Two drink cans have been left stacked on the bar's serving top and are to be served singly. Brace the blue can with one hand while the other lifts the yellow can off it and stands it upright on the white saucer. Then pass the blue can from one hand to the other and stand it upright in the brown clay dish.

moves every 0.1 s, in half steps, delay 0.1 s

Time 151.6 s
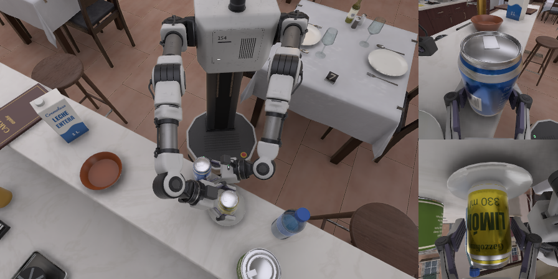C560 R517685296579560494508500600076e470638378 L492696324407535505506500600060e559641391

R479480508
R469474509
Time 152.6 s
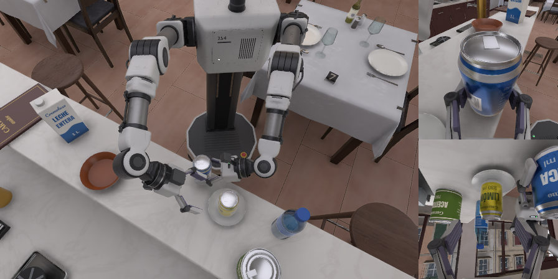C560 R492666298573567486513507599087e457619386 L492690324407536506506500600060e559637392

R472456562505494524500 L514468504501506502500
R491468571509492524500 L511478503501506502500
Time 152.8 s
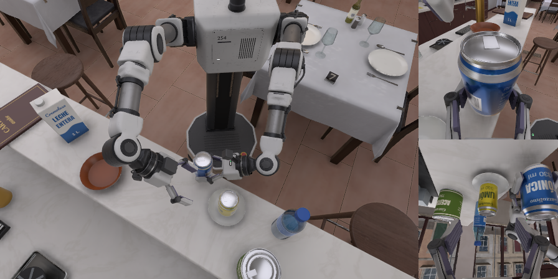C560 R487660303568572486511509599087e454612390 L493686325407536508508500600060e560636393

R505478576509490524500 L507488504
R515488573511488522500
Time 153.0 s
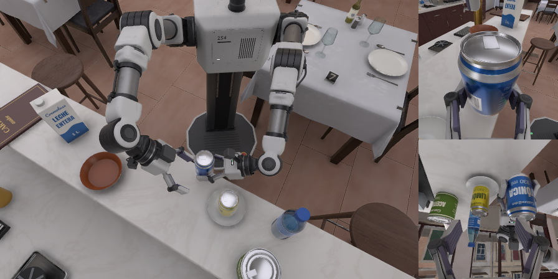C560 R485657310562578490508507599087e455605395 L494684324407535510511500599060e561636392

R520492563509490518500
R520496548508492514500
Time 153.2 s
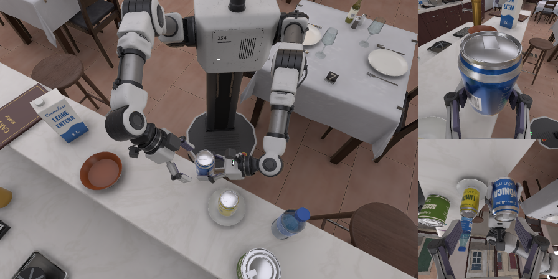C560 R486655317556582494504504600087e456600400 L495683324407535510511500599060e561636392

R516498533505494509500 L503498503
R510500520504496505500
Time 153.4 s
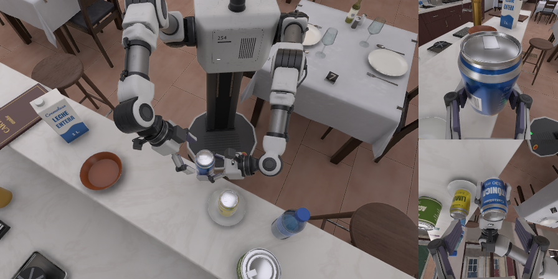C560 R488655322552585498501502600087e459597403 L495683325407535510511500599060e561636392

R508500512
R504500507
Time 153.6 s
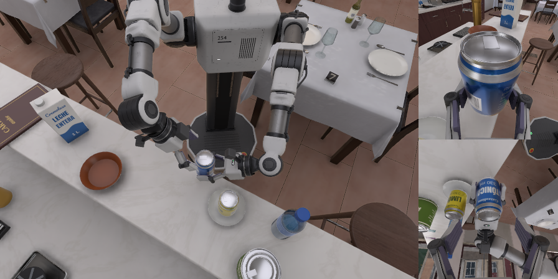C560 R489655324550586499500501600087e460596404 L495683324407535510511500599060e561636392

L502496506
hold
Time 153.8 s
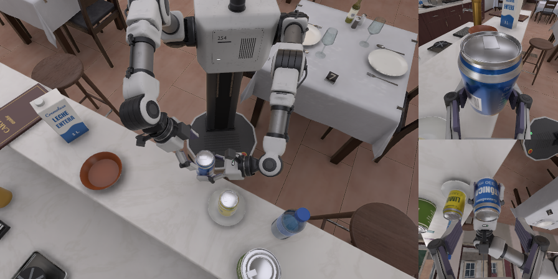C560 R489655325550587500499500600087e460595404 L495684324407535510511500599060e561636392

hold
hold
